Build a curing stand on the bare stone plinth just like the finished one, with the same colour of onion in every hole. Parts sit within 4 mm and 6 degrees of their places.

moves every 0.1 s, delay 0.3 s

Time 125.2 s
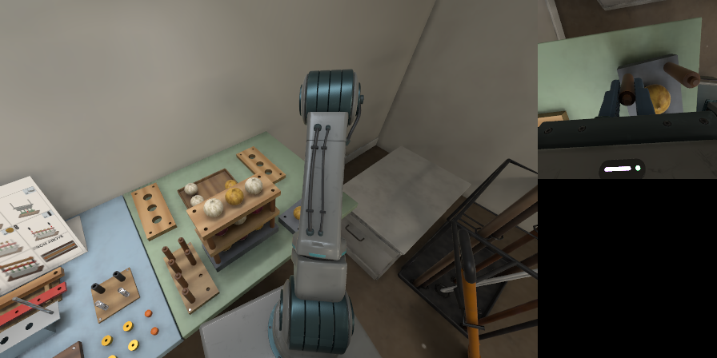C547 R562670414514598510556500417018e532550350

R500501500
hold
hold
R500501500500500500518
hold
hold
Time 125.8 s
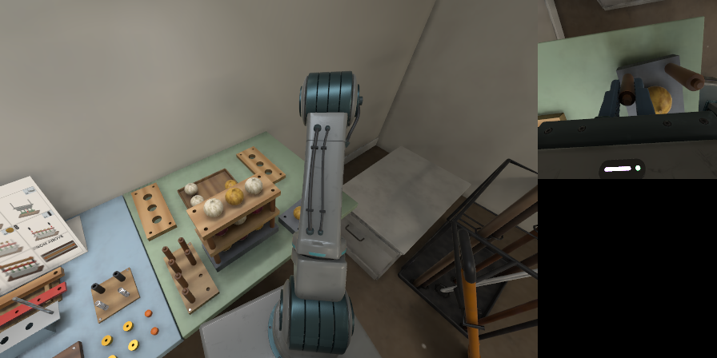C547 R562672414514598510556501417018e532551351

R500500500
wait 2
R500485500
R499472499
R496467496
R492474489
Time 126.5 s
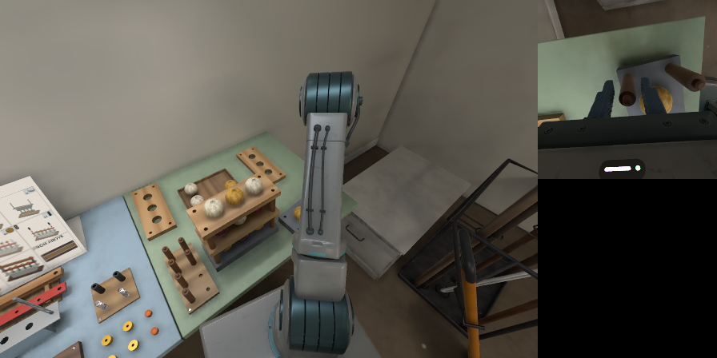C547 R562672414514598510556501417036e532551351

R485472481500498499500
R478467473500497499500
R473464467501496499500
R472466464501497499500
R470468463501497498500
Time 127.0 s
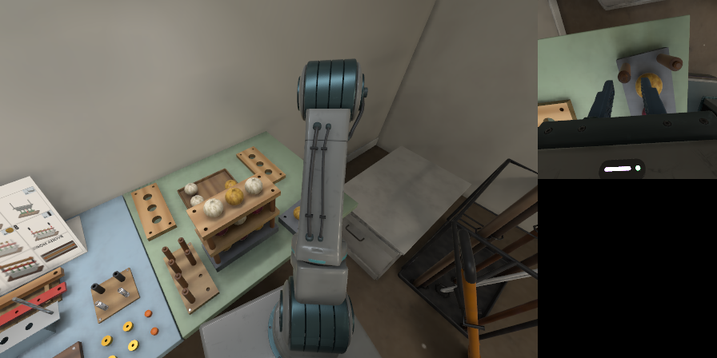C547 R559659410515598510556500417036e529542342

R469470461500497498500
R468472460500496499500
R468474460500497499500
R467476460500497499500
R465478459500497499500
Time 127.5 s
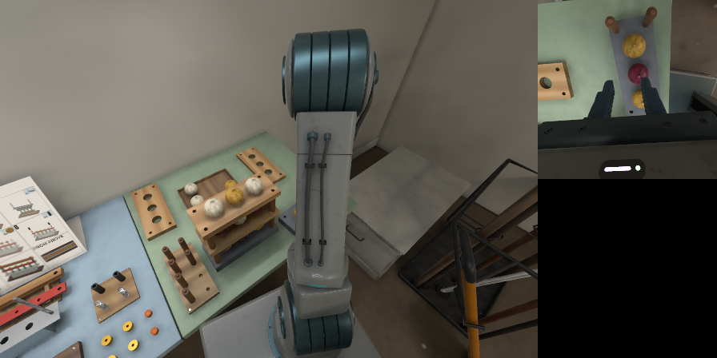C547 R545642393517598514561501421036e521527319

R464480459500497500500
R464481459501497499500
R463483459500497499500
R462485459500497499500
R461487460500497500500
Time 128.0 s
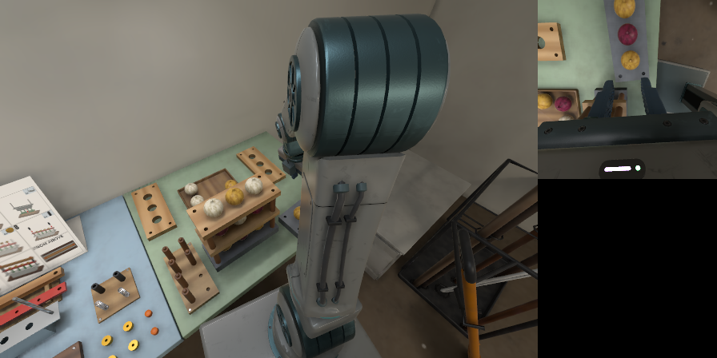C547 R528630373517597516566501425036e522519293

R461489460501497499500
R459491461500497499500
R457492461500497499500
R456495462500497500500
R455498463501497500500
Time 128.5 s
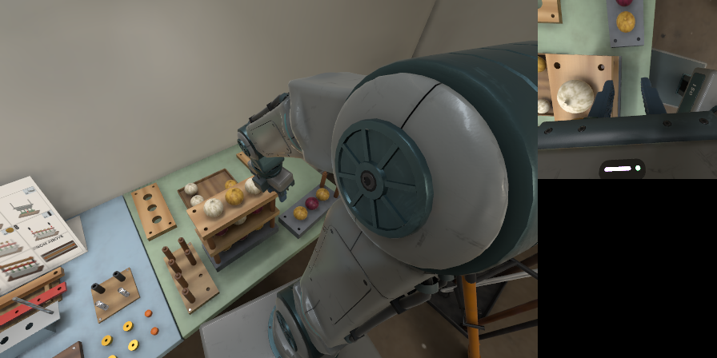C547 R508623352518597518570501428036e528518274

R453501465500497500500
R451503468500496499500
R449508471500496499500
R448512475501495499500
R448518481501495500500
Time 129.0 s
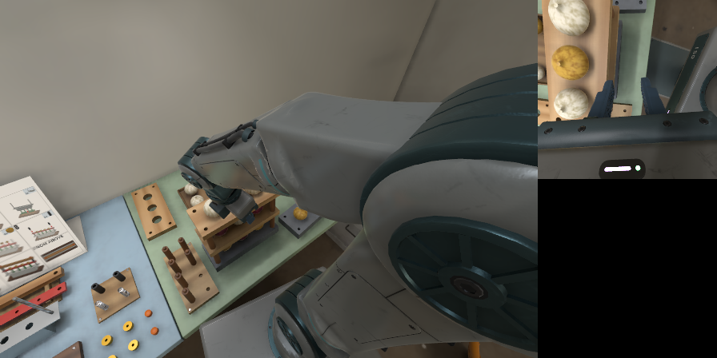C547 R487620334518596521574501432036e530518269

R448524488501495500500
R451531498501495499500
R455536507501494499500
R463541515501495500500
R470544520501495500500
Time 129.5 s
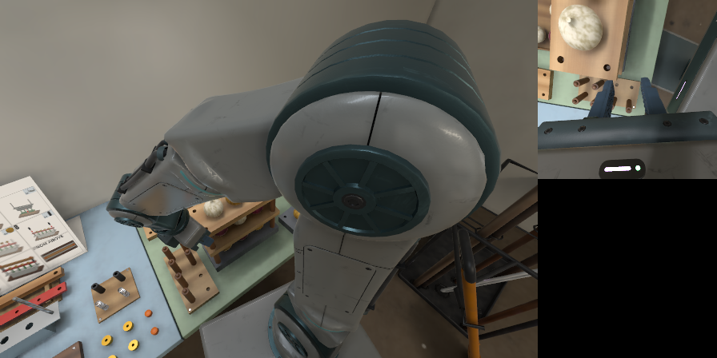C547 R462627322519595524579500438036e516518282

R478547523501496500500
R484548523501497500500
R491542516
R496532509
R499517504
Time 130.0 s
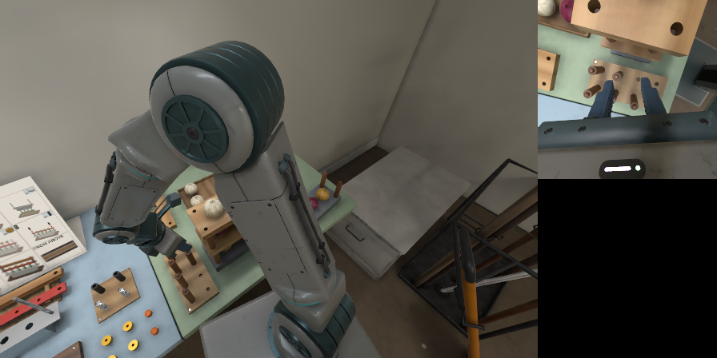C547 R445648329519594527584500445036e492527302

hold
hold
R501500500
hold
R500506500
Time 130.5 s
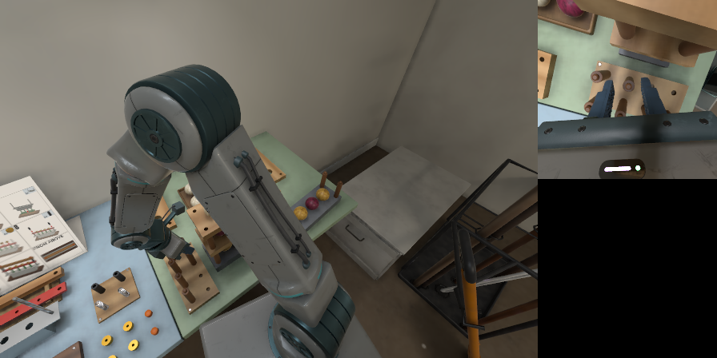C547 R442661333518594528584500446036e482533309

R500515501
R500525501
R500530501
R501528499500499500500
R500521499
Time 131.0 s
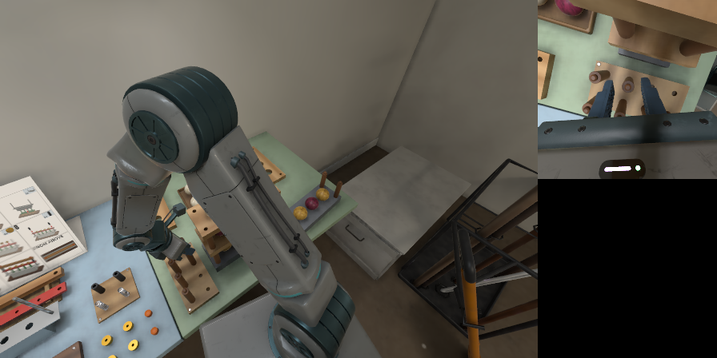C547 R442664334518594528584500446036e480535310

R500513500
hold
hold
hold
R500500499500500500473
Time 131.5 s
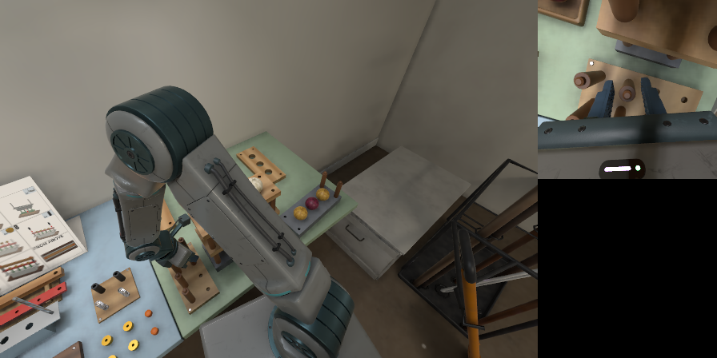C547 R442675333518594528585500447036e471541312

hold
hold
hold
hold
hold
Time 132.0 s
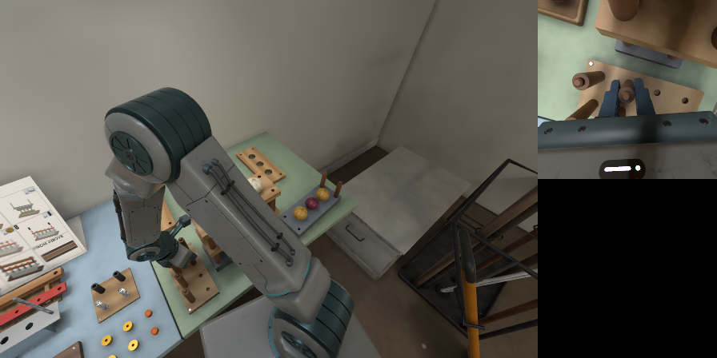C547 R442676333518594528585500447018e471541312

R500490500e509494502
R501479499
R502467495500502500500
R504460488500504500500
R508455479500509500500
R513454472500513500500
R516458470500516500500
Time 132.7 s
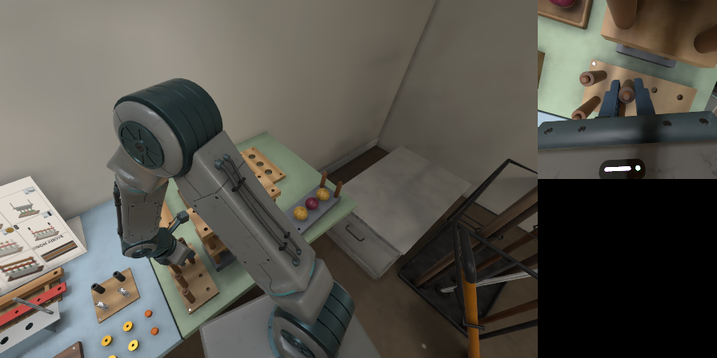C547 R442669333518594528584500446018e476537311

R517463471500517499500
R520468474499519499500
R522471476499520499500
R526475479500520500500
R528478481500520499500
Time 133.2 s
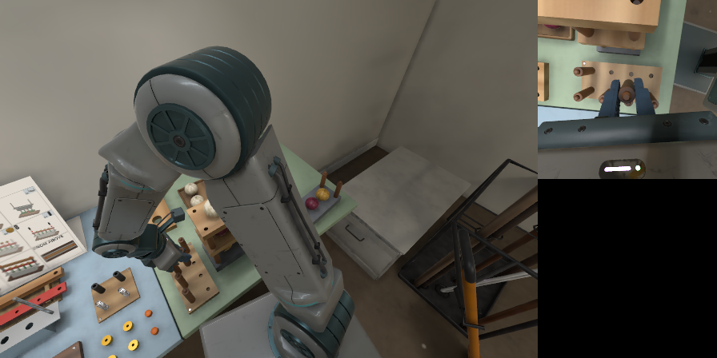C547 R448647320523594524571501429018e492525298

R531480485500521499500
R532482489500521499500
R534486493500520500500
R536489496499520500500
R537491501499520500500
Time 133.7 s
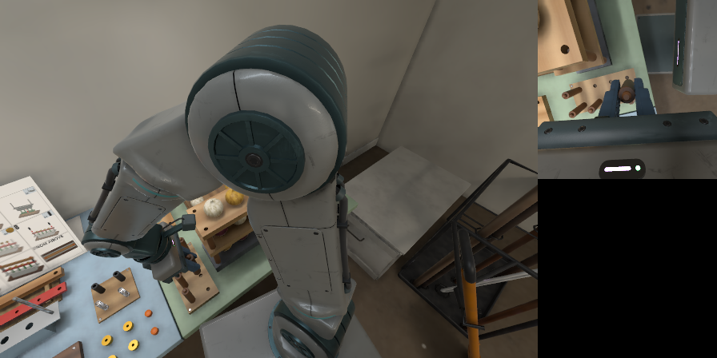C547 R461635310530594515543500410018e507520288

R538492505500520499500
R539494510500520499500
R539495513500520499500
R539496517500520500500
R539497520501520500500
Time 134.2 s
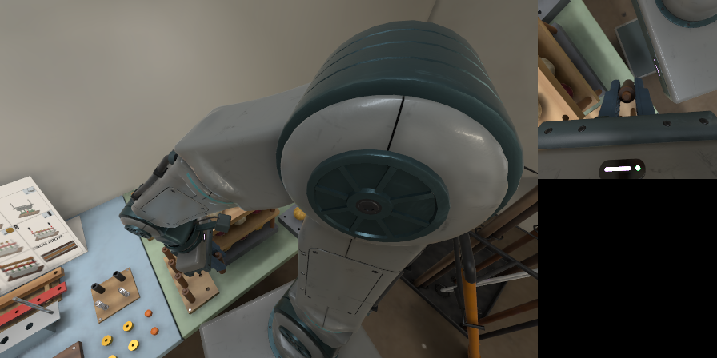C547 R479629309533594503509500400018e521518278

R539498523501520499500
R538498526500519499500
R536499529500519499500
R535499530500519500500
R533498531501520499500
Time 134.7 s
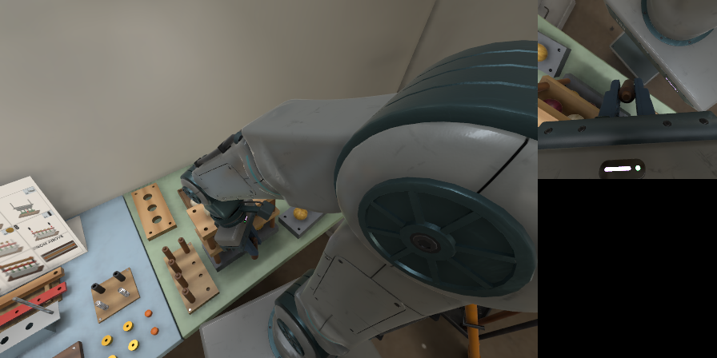C547 R499627318532594491474500403018e528518272

R532498532501520499500
R529498533501520499500
R526499533500519500500
R523499532500519499500
R521501530500519499500
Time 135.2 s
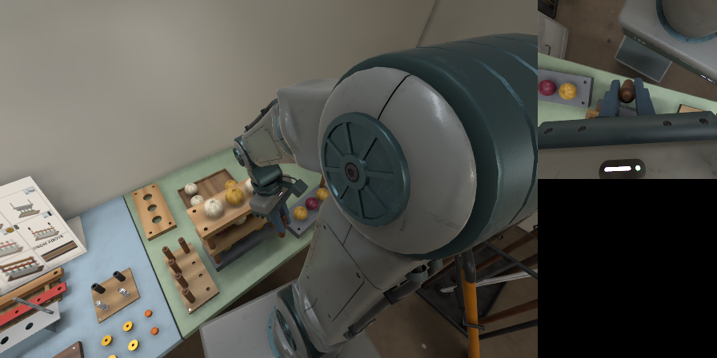C547 R516626332528594481443500418018e526518278

R518503529501520499500
R515505527501520500500
R512509524500520500500
R510514522500519500500
R507525520500516500500
